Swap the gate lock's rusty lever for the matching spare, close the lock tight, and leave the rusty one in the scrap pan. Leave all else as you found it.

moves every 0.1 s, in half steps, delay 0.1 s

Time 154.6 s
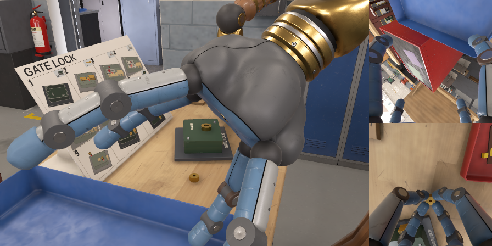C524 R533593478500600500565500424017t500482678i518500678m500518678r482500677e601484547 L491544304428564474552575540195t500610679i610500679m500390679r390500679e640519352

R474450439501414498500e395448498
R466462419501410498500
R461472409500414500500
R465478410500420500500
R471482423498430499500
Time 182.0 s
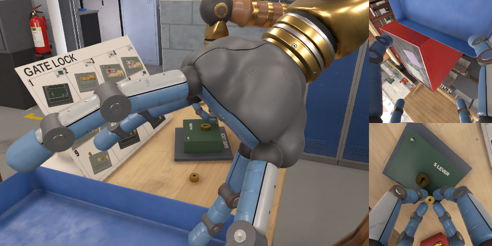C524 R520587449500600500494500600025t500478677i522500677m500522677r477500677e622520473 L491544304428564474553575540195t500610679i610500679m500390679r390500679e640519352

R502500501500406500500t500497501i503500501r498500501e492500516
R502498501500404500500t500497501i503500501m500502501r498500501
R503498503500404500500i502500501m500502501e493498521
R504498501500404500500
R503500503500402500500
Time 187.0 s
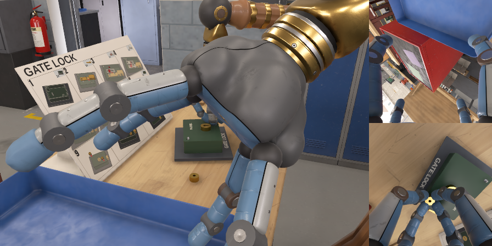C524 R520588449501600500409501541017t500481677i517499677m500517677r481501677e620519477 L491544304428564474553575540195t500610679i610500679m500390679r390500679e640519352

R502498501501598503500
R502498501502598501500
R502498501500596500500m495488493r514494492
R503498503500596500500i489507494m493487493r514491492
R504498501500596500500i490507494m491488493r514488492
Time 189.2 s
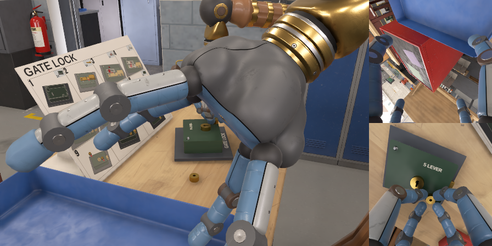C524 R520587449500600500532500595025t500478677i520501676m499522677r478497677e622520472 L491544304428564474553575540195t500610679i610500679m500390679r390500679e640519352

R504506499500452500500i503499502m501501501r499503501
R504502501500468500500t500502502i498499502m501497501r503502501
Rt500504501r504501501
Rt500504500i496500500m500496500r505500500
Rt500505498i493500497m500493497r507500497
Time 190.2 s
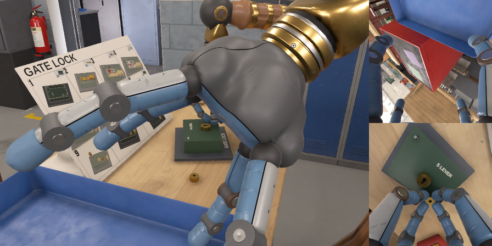C524 R520588450500600500517500598017t500482678i517499678m501518678r481501678e622520473 L491544304428564474553575540195t500610679i610500679m500390679r390500679e640519352

R502498501499570502500t500508496i487502493m497487493r514498493
R502498501500548500500t500509495i487505493m495486492r515495492
Ri486507492m493485491r516493491
Rm491484491r517492490
Ri486508492r517491490
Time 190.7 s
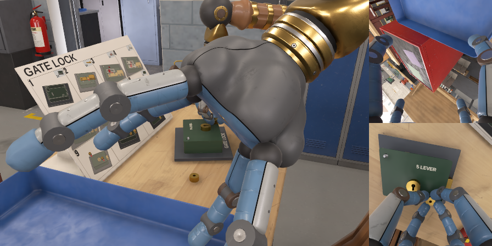C524 R520588450500600500556500583016t500483677i516496677m505518677r481503678e622520472 L491544304428564474553575540195t500610679i610500679m500390679r390500679e640519352

Ri486509492m490485491
hold
hold
R504498501i486510492m489484491r516492491
Ri487506493
hold
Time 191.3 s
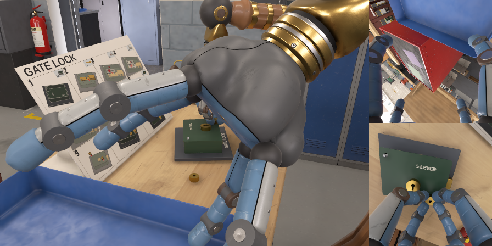C524 R520588450500600500555500583016t500482678i517502677m501518677r481501678e622520472 L491544304428564474553575540195t500610679i610500679m500390679r390500679e640519352

Ri487503492m492485491r517493490
R502498501t500510495i486502492m496486492r516496491
Rt500506497i491501496m498491496r510498495
R502496501t500501499i499500499m500498499r502500499
R502494501t500499500i501500500m500501500r499500500
R502494501t500499500i501501500r499500500
R504492501500494500500t500498499i502501499m500501499r498500499
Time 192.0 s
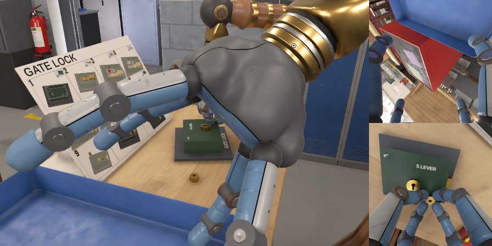C524 R520588450500600500556500583020t500481678i519502678m498520678r479499679e622520472 L491544304428564474553575540195t500610679i610500679m500390679r390500679e640519352

R504492501500474500500t500497499i502500499m500502499r498500499
R502496501500458500500t500496500i505500500m500504500r496500500
R501500503500454500500t500496501i505499501m501504501
R501504503500452500500t500498501i503498501r498501501
R502506501499452502500t500499501i502498501m502502501
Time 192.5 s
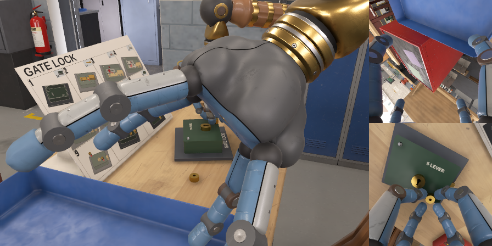C524 R520587450500600500522500597028t500476678i524501678m499523678r476499678e622520472 L491544304428564474553575540195t500610679i610500679m500390679r390500679e640519352

R502506501499460502500t500503501i497499501m501497501r503501501
R504502501500478500500t500504501r505500501
Rt500505500i495500500m500495500r505500500
Rt500503499i496500499m500496499r504500498
Rt500507496i489500495m500489495r511500494
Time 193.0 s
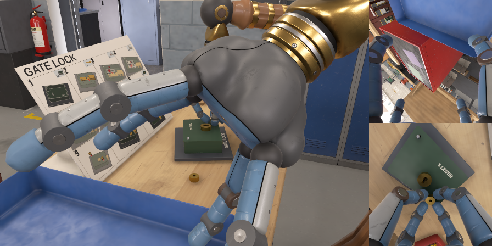C524 R520588450500600500503500600020t500480679i520500679m500520679r480500679e623520472 L491544304428564474553575540195t500610679i610500679m500390679r390500679e640519352

Rt500511494i485500492m500485492r516500491
R502498501500512500500t500509495i488500493m500488493r513500493
R502498501500540500500t500507496i490500494m501490494r512500494
R502498501500564500500i490500495
R502498501500572500500t500508496i489501494m498489494r512498494
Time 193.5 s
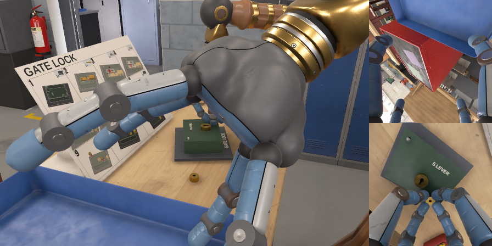C524 R520588450500600500530500595017t500482678i518498678m502518678r482502678e622520472 L491544304428564474553575540195t500610679i610500679m500390679r390500679e640519352

R501498503500562500500t500507497i490503495r511496495
R502498501499534502500i490506495m494490495r511493495
Rt500508496i490507494m493489494r513492493
Rt500509495i488506493m493487493r515491491
R502498501t500510495i486505493m492485492r517491491
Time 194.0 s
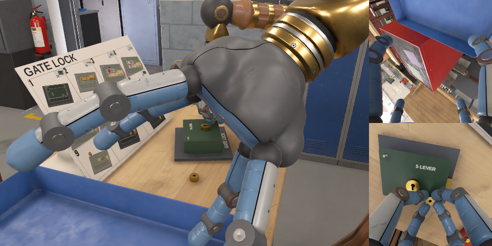C524 R520588450500600500556500583016t500482678i517499677m503518678r481503678e623520471 L491544304428564474553575540195t500610679i610500679m500390679r390500679e640519352

Rt500506497i492503496m496491496r510496495
R502496501t500501499i499500499m499499499r502500499
R502494501t500499500i501500500m500501500r499500500
R502494501t500498500i501500500m500502500r499500500
R502492501t500498500i502500500m500502500r498499500
Rt500497500i503500500m500502500r498499500
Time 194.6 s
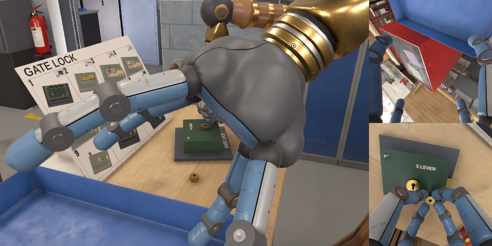C524 R520587450500600500556500583021t500480678i519499678m503520678r479504679e623520471 L491544304428564474553575540195t500610679i610500679m500390679r390500679e640519352

Rt500496500i505500500m499504500r495498500
Rt500496500i505501501m498504500r496498500
Ri504501501m497504500r497497500
hold
hold
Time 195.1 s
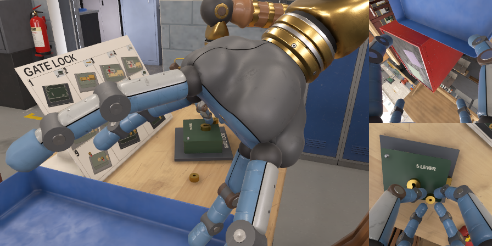C524 R520587450500600500556500583031t500475678i525500679m501525678r475501679e623520471 L491544304428564474553575540195t500610679i610500679m500390679r390500679e640519352

R504490501m499501501
R504478501500498500500e493498515
R500474494500480500500i501500500e483496524
R496476486501458498500e476496534
R492486461500434500500e459494547
R484496440500414500500e437486563
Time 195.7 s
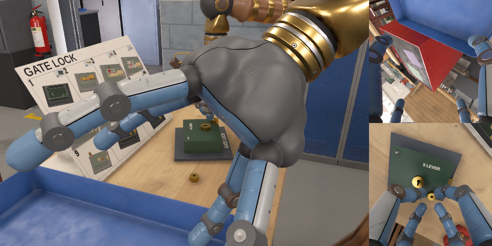C524 R519582447500600500536500593032t500475678i525500679m500526679r474500679e618519477 L491544304428564474553575540195t500610679i610500679m500390679r390500679e640519352

R481502430498404499500e418478567
R479500423498402499500e406470559
R479500423498402499500e402464545
R480500421496400499500e399460529
R480500421496400499500e400456515
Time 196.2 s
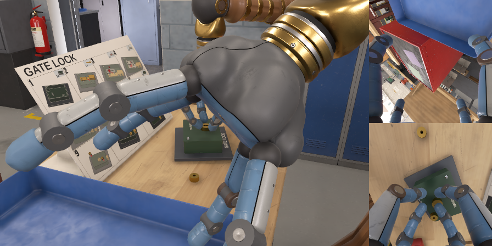C524 R514583427500600502448499585032t500475678i526500679m500526679r474500679e593510491 L491544304428564474553575540195t500610679i610500679m500390679r390500679e640519352

R479500423496400501500e403452501
R479502423496402501500e406450490
R479504425496402499500e410450478
R481510432496400499500e421452471
R485520444496400501500e434456469
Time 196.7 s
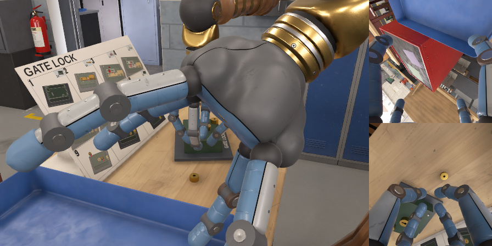C524 R508584406500600501400500507032t500475678i526500679m500526679r474500679e567497487 L491544304428564474553575540195t500610679i610500679m500390679r390500679e640519352

R490532461496408501500e450464473
R495540477498418499500e464474475
R499536489498436499500e479484482
R501526496497458501500e489492490
R500514500497478501500
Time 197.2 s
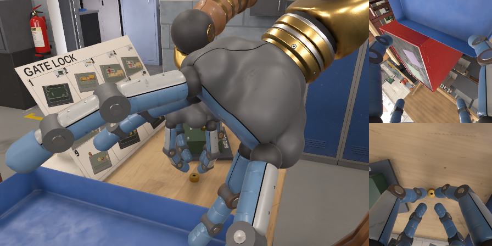C524 R505593398501600501423501437032t500475678i526500679m500526679r474500679e558490481 L491545303428564474553575540195t500610679i610500679m500390679r390500679e640519352

hold
hold
R502506501
R502516501497500501500
R502518501
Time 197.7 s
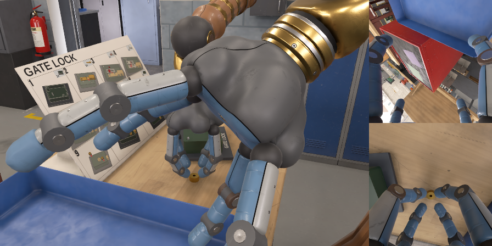C524 R505596397500600500427500432032t500475678i526500679m500526679r474500679e559491480 L491544304428564474553575540195t500610679i610500679m500390679r390500679e640519352

R501514503
R502512501
R503512503
R503506503
R502500501
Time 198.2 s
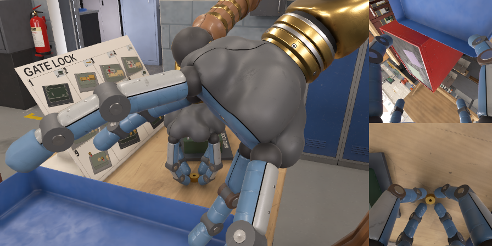C524 R505600397500600499427500432032t500475678i526500679m500526679r475500679e560492479 L491544304428564474553575540195t500610679i610500679m500390679r390500679e640519352

hold
Rt500504500i496500500m500495500r505500500
hold
Rt500504500i495500500m500495500r505500500
Rt500504500i495500500m500496500r504500500
Rt500502499i496500498m500496498r504500498
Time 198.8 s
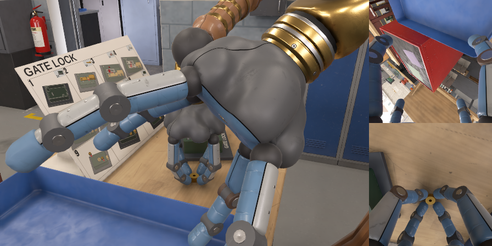C524 R505600397500600499427499432022t500479678i521500679m500521679r480500679e559492479 L491545304428564474553575540195t500610679i610500679m500390679r390500679e640519352

Rt500505498i492500496m500491496r508500496
Rt500507496i489500494m500488494r512500494
Rm500490495r510500495
Ri491501495
hold
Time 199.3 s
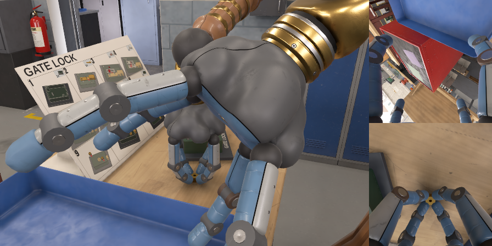C524 R505600397500600499427499432017t500481678i518499678m500518678r482500678e560492478 L491544304428564474553575540195t500610679i610500679m500390679r390500679e640519352

hold
R501488503
R501478503500496500500
R503474503500476500500
R503474505500450500500e477476511
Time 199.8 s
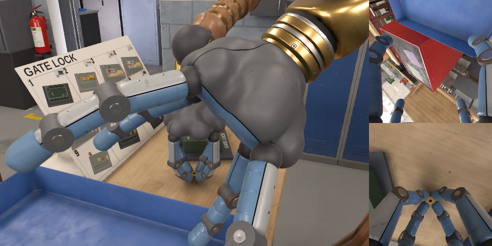C524 R505597397500600499429499429017t500482678i518500678m500518678r482500678e559491480 L491544304428564474553575540195t500610679i610500679m500390679r390500679e640519352

R499468508500426500500e467464516
R500464513500408500500e463460521
R501468522501400498500e464460526
R499470527501398498500e465458528
R497474533501400498500i491499496r510500495e469456530
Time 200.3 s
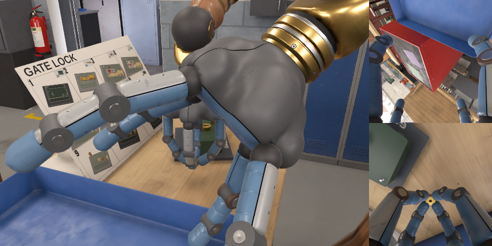C524 R505589401500600500502500400017t500482678i518500677m500518678r482500678e550480488 L491545304428564474553575540195t500610679i610500679m500390679r390500679e640519352

R498480537501402498500e471456528
R499484542501402498500e475456530
R498486544500404500500e476456532
R497488546500404500500e477456530
R497488546501402498500e480458527
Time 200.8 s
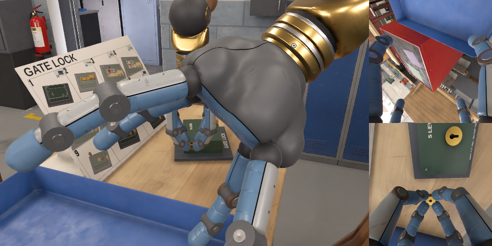C524 R504585411500600500582500443017t500481678i519499678m500518678r482500678e543468497 L491544304428564474553575540195t500610679i610500679m500390679r390500679e640519352

R495486545501402498500e481456525
R498486544501402498500e483456526
R497490541501406498500e483460520
R497496533500414500500e485464512
R501502522500430500500
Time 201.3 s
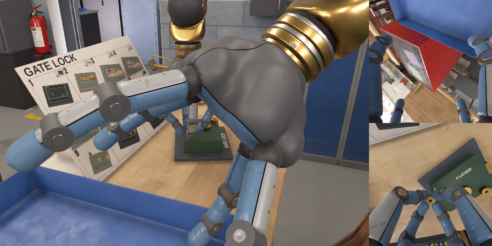C524 R502583423500600501595500531017t500481678i519499678m500518678r482500678e538457504 L491544304428564474553575540195t500610679i610500679m500390679r390500679e640519352

R502506511501450498500
R503506505501472498500
hold
hold
R502500501
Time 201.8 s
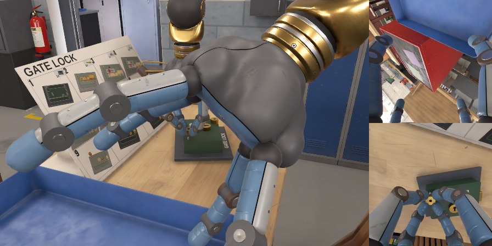C524 R502584425500600501580499560017t500481678i519499678m500518678r482500678e537455503 L491544304428564474553575540195t500610679i610500679m500390679r390500679e640519352

R500508500497500501500
R497516501
R497516501497500501500
R500510500
hold
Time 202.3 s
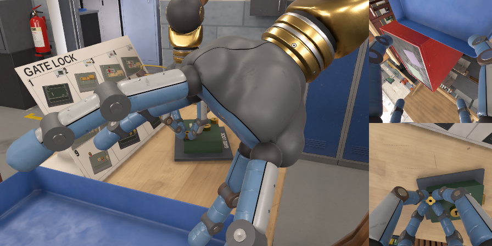C524 R501587425500600499580500560017t500482678i519499678m500518678r482500678e538457503 L491544304428564474553575540195t500610679i610500679m500390679r390500679e640519352

R504502501
Ri491501495r509499495
hold
R504502501500506500500t500507496i490500494m500490494r511499494
R504502501500542500500t500508496i489500494m500489494r512499494
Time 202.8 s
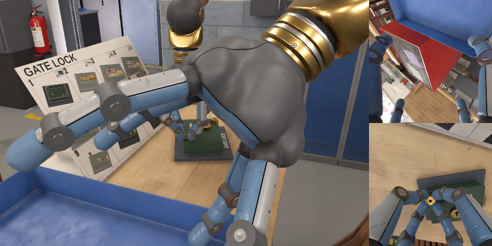C524 R501587425500600499580501559017t500481678i518499678m500517678r482500678e539458503 L491544304428564474553575540195t500610679i610500679m500390679r390500679e640519352

R504502501500578500500i488500494e515526505
R504502501500594500500
R504502499500598500500
R504502499500600500500e524536504
R504504499500600500500
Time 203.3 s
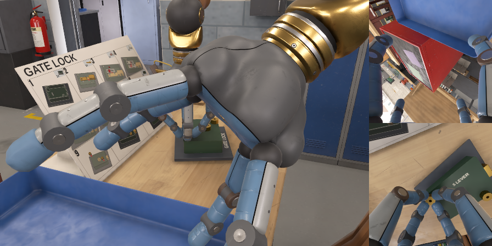C524 R501587425500600499599500487017t500481678i518499678m500517677r483499678e544466506 L491544304428564474553575540195t500610679i610500679m500390679r390500679e640519352

R502504501502602501500
R504502501502604501500e528540499
R504502499500602500500
R504504499500602500500
R504504501500602500500e532542492
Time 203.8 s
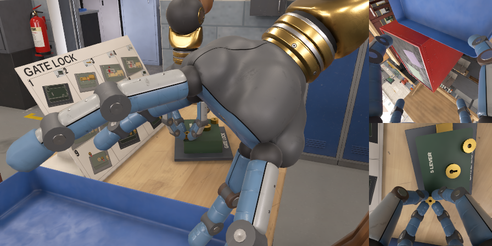C524 R501587425500600500546500411017t500481678i518499677m500517677r483499678e553477506 L491544304428564474553575540195t500610679i610500679m500390679r390500679e640519352

R504504499500604500500
R500500500502606501500
R502500501502608501500e535544484
R503500499501608503500
R503500499499606502500t500509495i487501493m498490495
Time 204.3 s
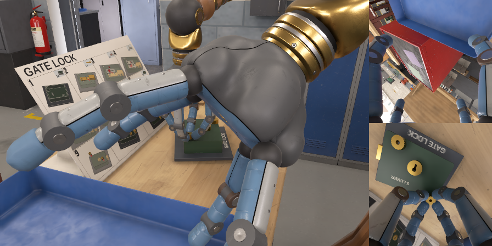C524 R501588425501600501449501414017t500481678i519499678m501517677r484499677e563489504 L491544304428564474553575540195t500610679i610500679m500390679r390500679e640519352

R503500499499606502500e537538477
R503500499500608500500
R501502498500610500500
R501502498502612501500e536536468
R501500498501612503500
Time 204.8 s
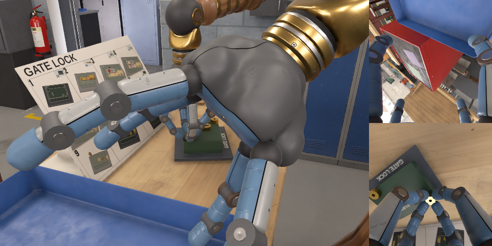C524 R501588425501600500400501499016t500481678i519499678m499517677r483499678e574499497 L491544304428564474553575540195t500610679i610500679m500390679r390500679e640519352

R501500498501612503500e537530466
R501500498499610502500m501490495r512501494
R501502498499606502500e529524465
R499502497501606503500
R499500497501606503500
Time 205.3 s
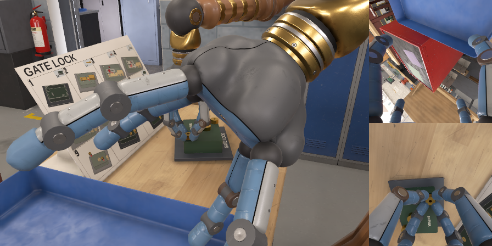C524 R502588425501600499449501586016t500482678i518499677m499517678r482499678e584507488 L491544304428564474553575540195t500610679i610500679m500390679r390500679e640519352

R499502497499604502500e520514471
R499502497499592502500
R498502499501556503500
Ri489499494m502488494r513500493
hold
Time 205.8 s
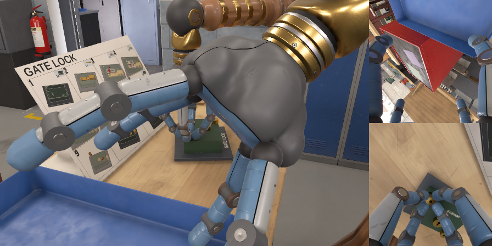C524 R502588425501600500521500598016t500483677i518500677m499518678r482500678e588510482 L491544304428564474552575540195t500610679i610500679m500390679r390500679e640519352

hold
R498500499t500505497i492499496m501491496r509500495
R498498499t500502499i498500499m500497499r503500499
R498496499t500499500i501500500m500501500r499500500
R498494499500492500500t500499500i501500500m500501500r499500500
R500494500500456500500t500498500i502500500m501501500r499500500
R500494500497418501500t500497500i503500500m501502499r499500499e478488526
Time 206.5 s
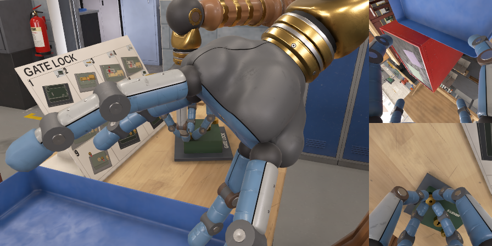C524 R501587425501600500515500599020t500481677i519500678m499521679r480500679e587509483 L491544304428564474553575540195t500610679i610500679m500390679r390500679e640519352

R501494503497400501500t500497500i504500500m501503499r498500499
R501496503500394500500r498500499e468478531
R502496501500394500500m500501500
R501498503500394500500e461472533
R502498501501392498500t500499500m500501500r499500500
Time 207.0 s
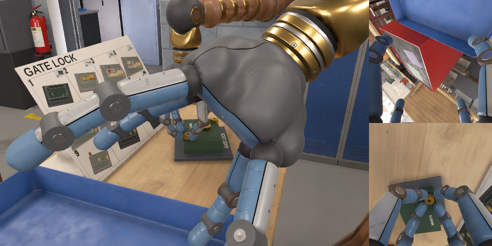C524 R501587425500600500427500568026t500478677i523500678m499524678r477500678e580504492 L491544304428564474553575540195t500610679i610500679m500390679r390500679e640519352

R501498503499392497500t500498501i501500501r498500501e457466534
R504498501499390497500t500497502i502500501m500502501
R501498503498390499500t500498501e456462531
R502498501498390499500t500498500
R502496501500392500500t500499500
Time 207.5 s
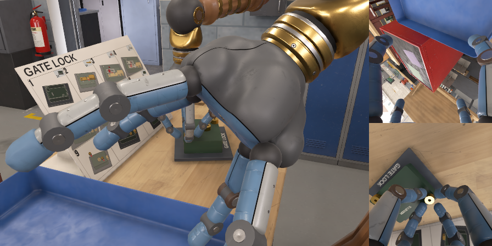C524 R501587425500600501405500470031t500475679i525500679m499525679r475500679e569495501 L491544304428564474553575540195t500610679i610500679m500390679r390500679e640519352

R502496501500394500500m501500500e454454518
R502498501499396497500
R501498503499396497500
R502498501500394500500e458456511
R502498501500394500500
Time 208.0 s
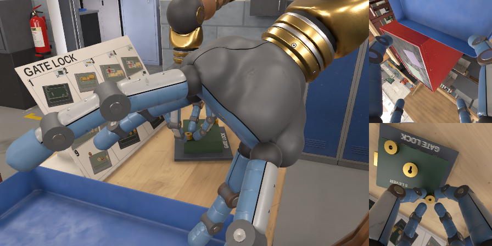C524 R501587425500600501476501403032t500474679i525500679m500525679r475500679e558483506 L491544304428564474553575540195t500610679i610500679m500390679r390500679e640519352

R502498501501398498500
R502498501499400497500e463456502
R502498501498400499500
R502496501500398500500
R504496501500398500500e468458494
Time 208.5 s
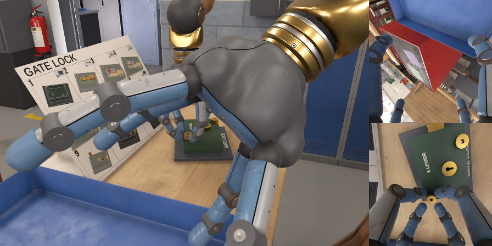C524 R501587425499600500568501427032t500474679i525500679m500525679r475500679e548471506 L491544304428564474553575540195t500610679i610500679m500390679r390500679e640519352

R501498503498400499500
R502500501498402499500
R502502501500402500500
R502504501500404500500t500501500m500499500e474468483
R502504501500404500500
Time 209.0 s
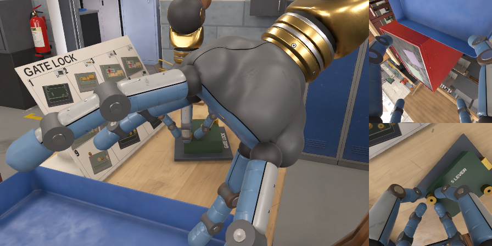C524 R501587425499600500599501514032t500474679i525500679m500525679r475500679e541461504 L491544304428564474553575540195t500610679i610500679m500390679r390500679e640519352

R501502503500414500500t500503500i497500500m500496500r503500500
R502500501500450500500t500505500i495500500m500495500r505500500
R501500503500484500500t500505500m500495500
Rt500500499i499500500m500498500r501500500
Rt500501498i496500497m500495497r504500497
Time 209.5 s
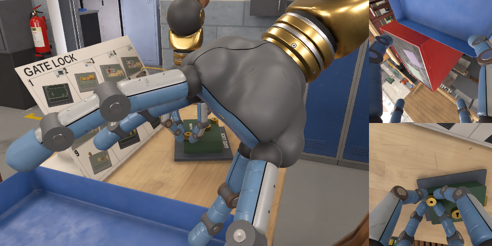C524 R501588425500600500580500560022t500480679i521500679m500521679r479500679e539458502 L491544304428564474552575540195t500610679i610500679m500390679r390500679e640519352

Rt500505497i491500495m501490494r509500495
Rt500508496i488500493m501486492r513500493
R500498500
R500498500500510500500m500487493
R500496500500546500500r511501494e509512505
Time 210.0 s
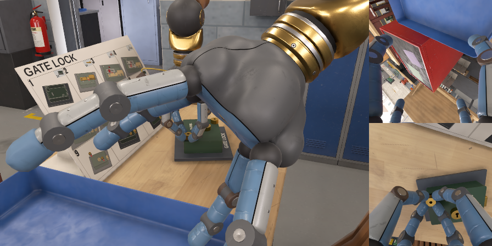C524 R501588425500600500580500559018t500483676i518500677m500519678r482499677e539458502 L491544304428564474553575540195t500610679i610500679m500390679r390500679e640519352

R500496500499582502500
R500498500499596502500e520530509
R500496500499598502500m499487493
R500496500500600500500
R501498498500602500500e524536504
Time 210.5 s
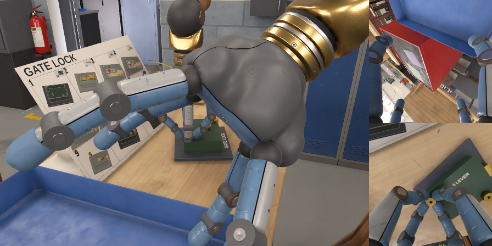C524 R501588425500600500599500486018t500482676i518500677m500519678r482500677e545467505 L491544304428564474553575540195t500610679i610500679m500390679r390500679e640519352

R501498498499604502500i489501494
R501496498499604502500i489502494
R501496498500604500500r509500495e528538497
R501496498500604500500
R501496498502604501500
